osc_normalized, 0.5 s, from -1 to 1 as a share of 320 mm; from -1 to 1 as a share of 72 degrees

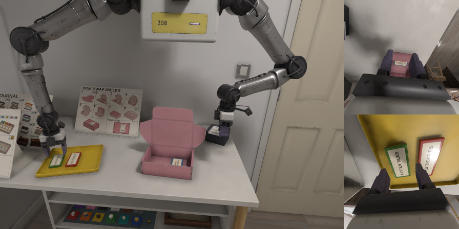R 81 -568 860, 0 1 -100, -23 97 1, 62. L 125 213 1001, 0 0 -100, 98 -18 0, 40. Base. Camera 911 -59 1401, -92 5 -38, 4 100 3

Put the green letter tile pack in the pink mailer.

[0.002, -0.011, -0.061, 0.000, 0.000, 0.000, -0.32, 0.000, 0.000, 0.000, 0.000, 0.000, 0.000, 0.14, 0.000, 0.000, 0.000]
